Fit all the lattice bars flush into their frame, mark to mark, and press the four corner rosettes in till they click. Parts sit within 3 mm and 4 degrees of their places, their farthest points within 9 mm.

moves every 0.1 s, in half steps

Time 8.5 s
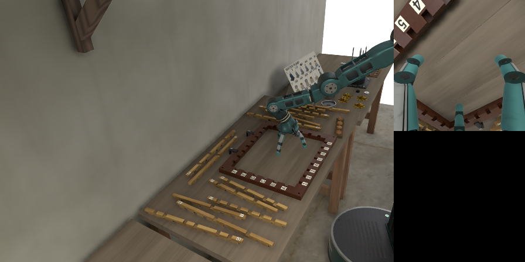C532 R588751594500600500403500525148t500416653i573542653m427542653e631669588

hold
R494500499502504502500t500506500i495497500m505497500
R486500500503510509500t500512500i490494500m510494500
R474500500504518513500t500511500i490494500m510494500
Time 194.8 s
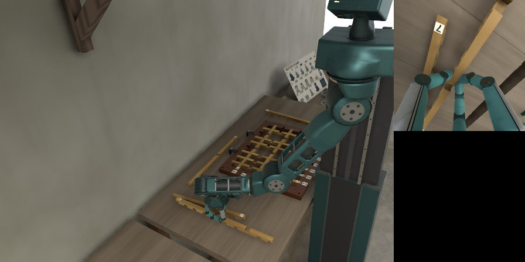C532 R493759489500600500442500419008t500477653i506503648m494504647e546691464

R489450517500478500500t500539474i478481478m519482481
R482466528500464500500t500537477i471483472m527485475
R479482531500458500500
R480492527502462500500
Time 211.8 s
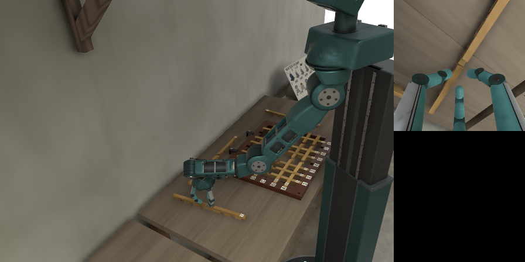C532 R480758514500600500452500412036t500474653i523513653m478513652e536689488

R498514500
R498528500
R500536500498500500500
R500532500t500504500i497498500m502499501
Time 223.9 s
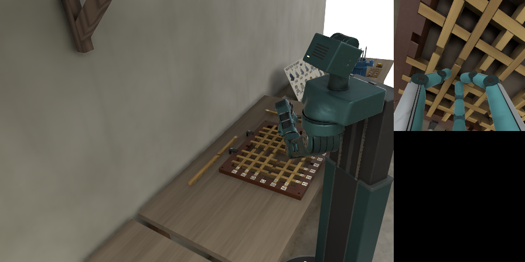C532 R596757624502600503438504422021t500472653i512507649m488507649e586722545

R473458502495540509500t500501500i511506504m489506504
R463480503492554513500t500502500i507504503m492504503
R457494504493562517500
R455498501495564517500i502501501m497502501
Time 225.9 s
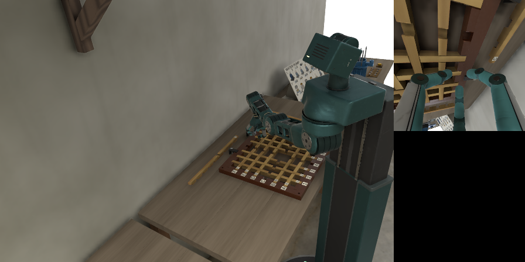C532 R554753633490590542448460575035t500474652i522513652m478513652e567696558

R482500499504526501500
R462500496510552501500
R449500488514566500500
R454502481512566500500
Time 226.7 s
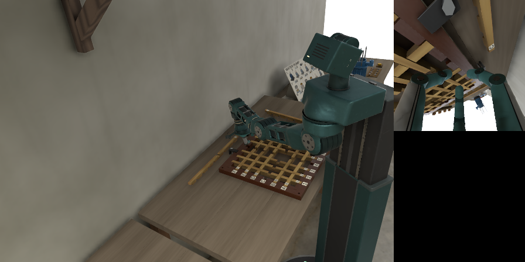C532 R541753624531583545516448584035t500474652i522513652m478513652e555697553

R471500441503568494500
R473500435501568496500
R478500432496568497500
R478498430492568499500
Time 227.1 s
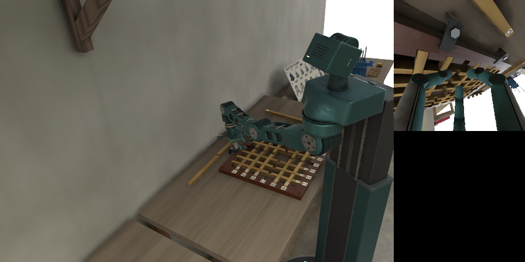C532 R536753610551582525552448568035t500474652i522513652m478513652e549696550

R476498430490568500500
R474500433489566504500
R470500443488566510500
R467500452486564514500
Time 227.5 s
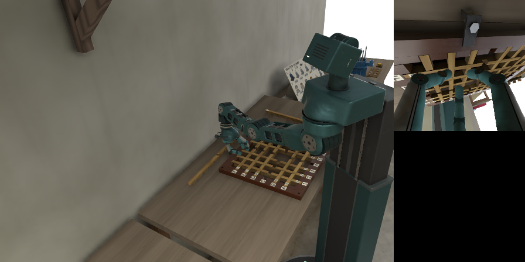C532 R530753596551586494580455541035t500474652i522513652m478513652e547696550

R465498464485564518500
R459498476486564524500
R453500491490562529500
R449500502491558531500
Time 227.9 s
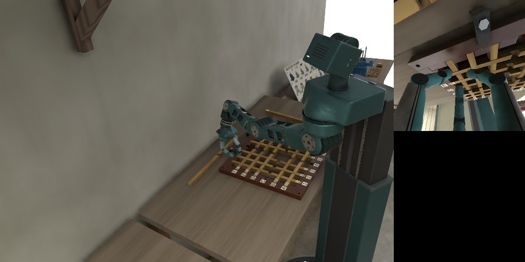C532 R521753591527591468596473505035t500474652i522513652m478513652e551695552

R443500516495558534500
R437500527499556536500
R434500536504556537500
R435500539506554537500
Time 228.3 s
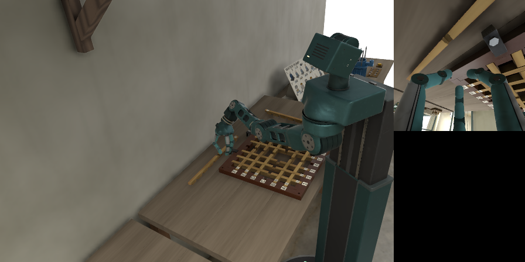C532 R506753597490593464594497466035t500474652i522513652m478513652e555699552

R442508536509548534500
R451514529510540528500
R463524519509528520500
R476532513506518511500
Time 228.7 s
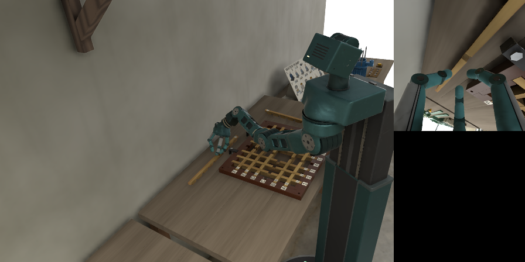C532 R497756603466590474582515444035t500474652i522513652m478513652e558709548

R489524506505510505500
hold
hold
hold
hold
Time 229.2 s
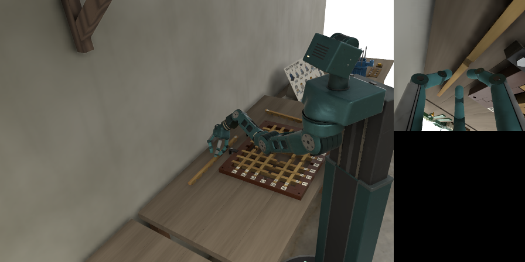C532 R496759603464590477580517442035t500474652i522513652m478513652e558712546

R500516500
R500530500498500502500
R500536500
R502532502t500502500i498499500m502499500
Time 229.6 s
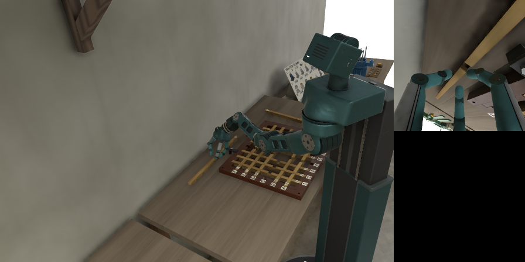C532 R496763603463590476580517442035t500474652i522513652m478513652e558711547

R502524500t500504500i496498500m504498500
R500516498t500504500
R500508498t500504500i497498500m504498500
Rt500504500i497498501m504498500
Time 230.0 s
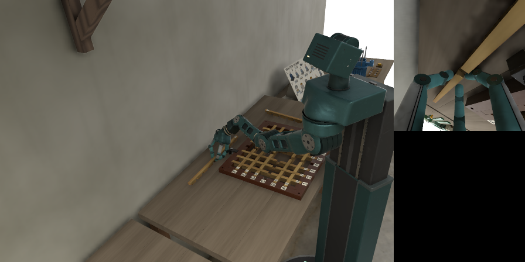C532 R496767603463590476579518442026t500478652i518510652m481511652e558710547

R500504498t500499500m504498500
R501504496i497498501m504497500
Ri496498500m504497500
R501504496i496498500m504497500
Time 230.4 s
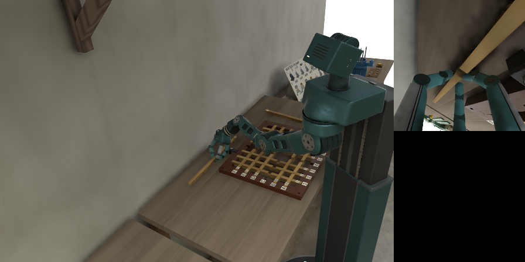C532 R496767603463590476579517442021t500476653i514508652m486508653e558711547

Ri496498501m505497500
R502502498m505497500
Ri496498500m505497500
Ri495497500m505497500
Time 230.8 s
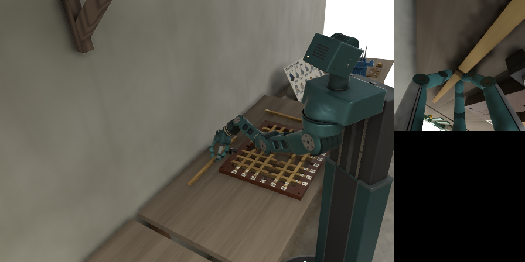C532 R496767603463590476580517442015t500475653i510506653m491505653e558712546

Rm500500499
Ri495497499
Rt500510496i490494493m512493493
Rt500523489i475486480m527484481
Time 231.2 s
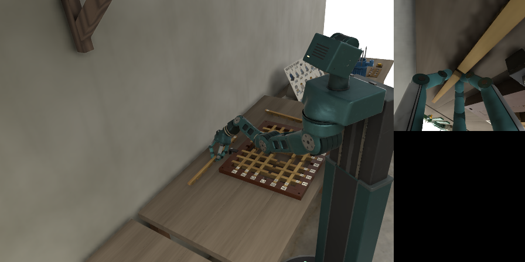C532 R496767603463590476580517442011t500475653i507504653m493504652e558712546

R498498500t500534480i465480464m537479465
Rt500535479i464479462m537479462
hold
hold
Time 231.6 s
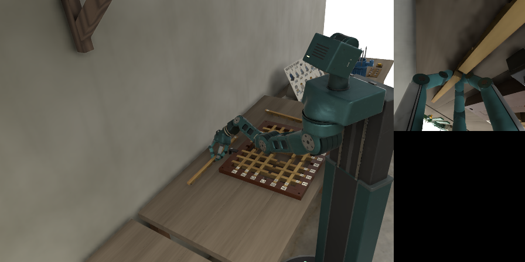C532 R496767603463590476580517442007t500477652i505503651m495503651e558712546

hold
hold
R502480500
R502460498
R509440495500494500500
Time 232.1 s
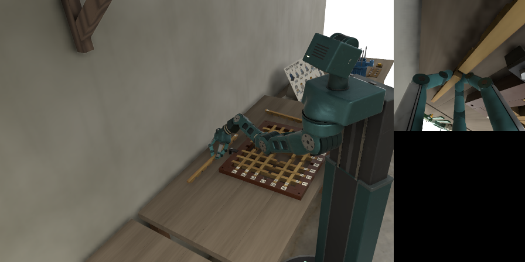C532 R496765603463590476580517442007t500477652i505503651m495503651e559712546

R522434487500486500500
R555448474500466500500
R584472456500448500500
R601490449500436500500
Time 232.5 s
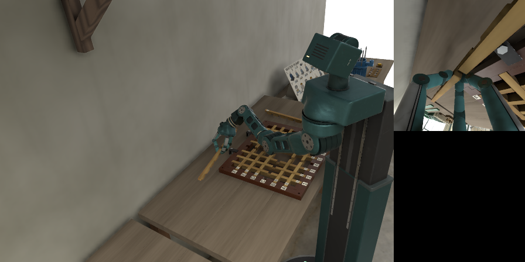C532 R504754599468590471588517455007t500477652i505503651m495503651e563714547

R603498447498434500500
R594500452498440500500
R579500457498448500500
R562500465498458500500
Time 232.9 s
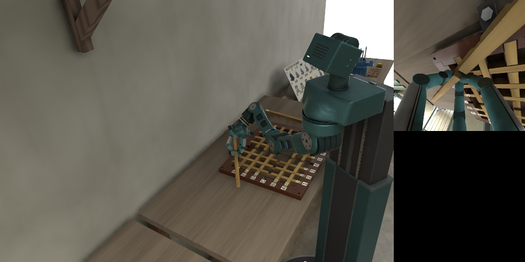C532 R526753588484590460598517500007t500477652i505503651m495503651e569715548

R546500475498470500500
R526500486498482500500
hold
hold
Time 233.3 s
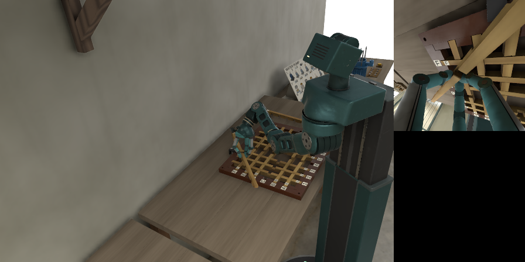C532 R532753584490590458597517514007t500477652i505503651m495503651e571715548

hold
R500498498
R500488498e500492498
R500476500e500478500
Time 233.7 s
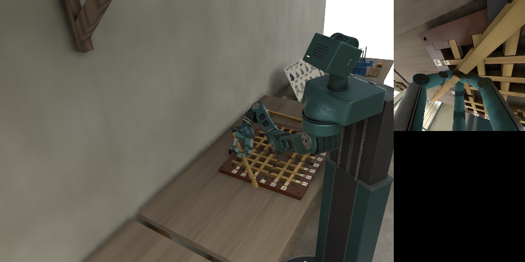C532 R532752584490590457597517514007t500477652i505503651m495503651e571715548

R500464500e500464500
R500454500e500458500
R500448500e500456500
R500452500e500458500
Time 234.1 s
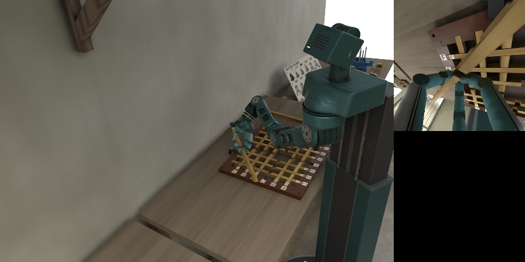C532 R532743584490590457597517514007t500477652i505503651m495503651e571707548

R500456500e500458500
R500458500e500458500
R500458500e500458500
R500460498e500460498
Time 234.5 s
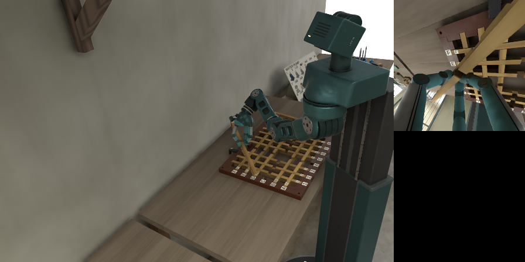C532 R532735584490590457598517514007t500477652i505503651m495503651e571698548

R500458498e500458498
R500456500e500456500
R500456500e500456500
R500456500e500458500
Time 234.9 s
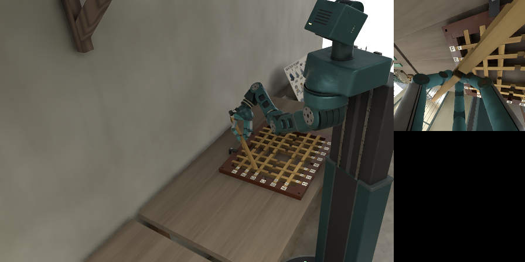C532 R532726584490590457598517514007t500477652i505503651m495503651e571689548

R500460500e500460500
R500462500e500460500
R500460500e500460500
R500458500e500460500
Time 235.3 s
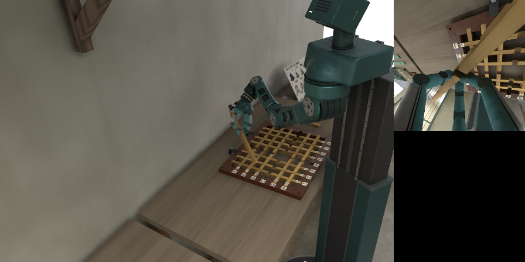C532 R532718584490590457598517514007t500477652i505503651m495503651e571681548

R500460498e500460500
R500460498e500458498
R500466500e500458498
R500478500e500468498
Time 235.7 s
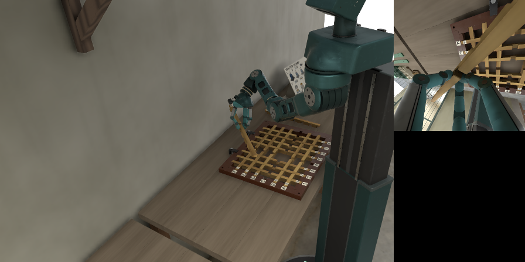C532 R532710584490590458597517514007t500477652i505503651m495503651e571673548

R500490500
hold
hold
hold
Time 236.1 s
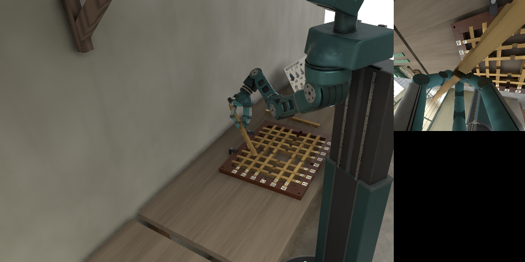C532 R532709584490590457598517514007t500477652i505503651m495503651e571671548

hold
R489510492501498494500
R475524488502494486500
R470538485506486475500
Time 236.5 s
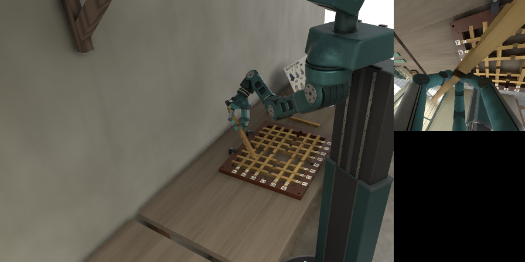C532 R530711583495590458598513516007t500477652i505503651m495503651e568671547

R479546491509480467500
R511548506512470461500
R549546524515462458500
R575540540516454460500
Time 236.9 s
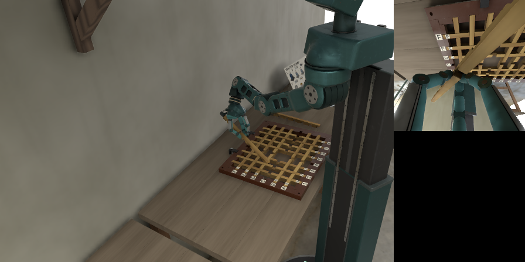C532 R535722585531590469590481538007t500477652i505503651m495503651e559665549

R584536547518448464500
R579532550521444471500
R571530549520440475500
R559530549519438481500
